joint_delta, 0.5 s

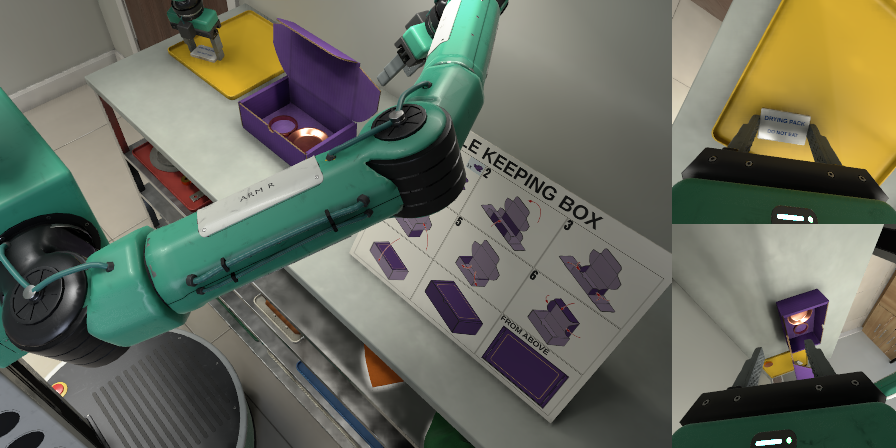R joints 110 26 -112 60 -36 83 -60, 713 -132 216, -18 51 -84, -98 -2 20, 60. L joints 99 61 -110 95 83 -71 60, 636 430 18, 19 8 -98, 41 -91 0, 70. Torso joints 537. Base. Camera 87 -659 802, 42 46 -78, 74 -67 0

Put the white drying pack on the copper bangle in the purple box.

R499501500501499498499500 L538491508534506460550497 T502
